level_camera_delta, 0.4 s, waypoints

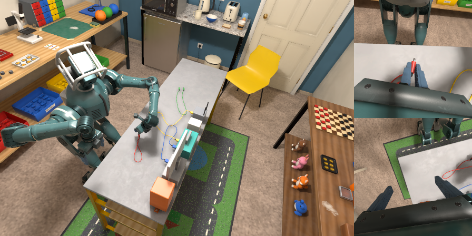R -307 899 585, 0 100 0, 38 0 93, 110. L -145 1080 904, -48 81 32, 56 1 83, 11. Base. Camera 1160, 8 72 69, 99 -11 0

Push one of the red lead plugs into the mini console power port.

R500500500 L534500501500437500489 B500500500
